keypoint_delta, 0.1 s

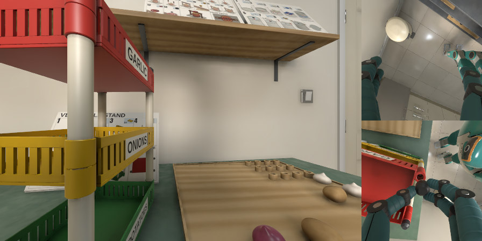R -108 -185 134, 1 100 1, 31 1 -95, 11, tips 0 -16 144, 12 16 146, -12 9 145. L -496 -27 -295, 0 100 0, 81 0 59, 126, tips 0 75 145, 12 -74 147, -12 -74 147. Base. Head -36 0. Camera 1089, 0 0 100, 100 0 0

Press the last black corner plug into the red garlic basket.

R502503503502499487495499508t500525488i500476489m500483492 B500500500
